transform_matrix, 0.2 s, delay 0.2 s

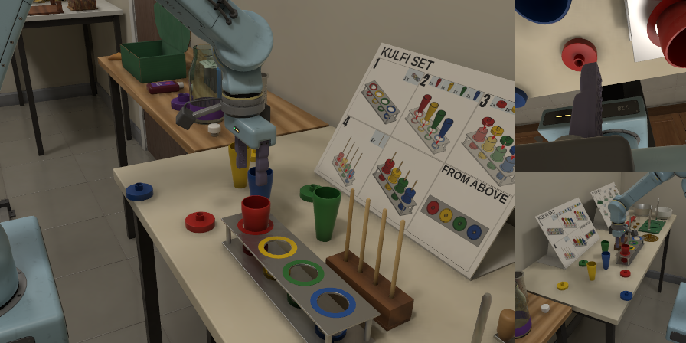R 499 -54 131, 1 0 -100, -1 -100 0, 60. Camera 155 -761 496, 42 80 -44, 89 -46 1
matrix: 1.000 -0.009 0.007 0.499 -0.009 -1.000 -0.004 -0.054 0.007 0.004 -1.000 0.131; gripper: 0.060

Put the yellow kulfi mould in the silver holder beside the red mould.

matrix: 1.000 -0.009 0.005 0.532 -0.009 -1.000 -0.003 0.044 0.005 0.003 -1.000 0.125
